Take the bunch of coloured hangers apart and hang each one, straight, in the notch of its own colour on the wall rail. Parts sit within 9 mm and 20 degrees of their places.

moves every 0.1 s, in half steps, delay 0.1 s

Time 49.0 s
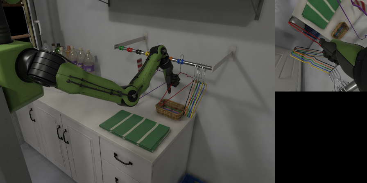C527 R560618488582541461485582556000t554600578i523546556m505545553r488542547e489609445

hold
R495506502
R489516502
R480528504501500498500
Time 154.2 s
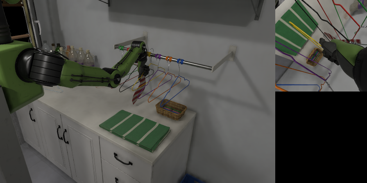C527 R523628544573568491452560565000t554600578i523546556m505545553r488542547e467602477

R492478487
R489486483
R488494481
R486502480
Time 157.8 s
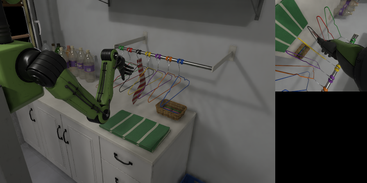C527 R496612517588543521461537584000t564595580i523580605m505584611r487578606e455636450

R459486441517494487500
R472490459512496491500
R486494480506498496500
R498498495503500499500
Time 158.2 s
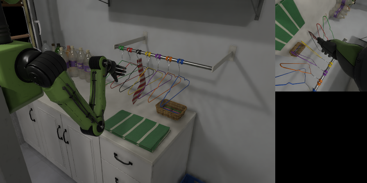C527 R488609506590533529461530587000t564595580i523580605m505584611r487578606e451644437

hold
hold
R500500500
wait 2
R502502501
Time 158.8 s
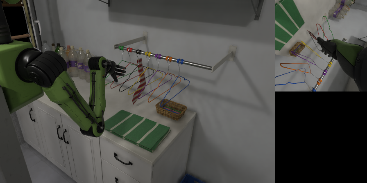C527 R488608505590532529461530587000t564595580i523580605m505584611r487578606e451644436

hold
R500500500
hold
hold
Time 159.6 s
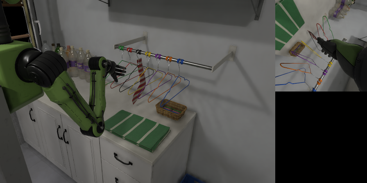C527 R488609506590532529461530587000t564595580i523580605m505584611r487578606e451644436

hold
hold
hold
hold
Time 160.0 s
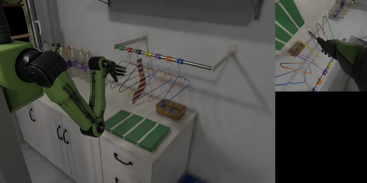C527 R488609506590532529461530587000t564595580i523580605m505584611r487578606e451644436

done
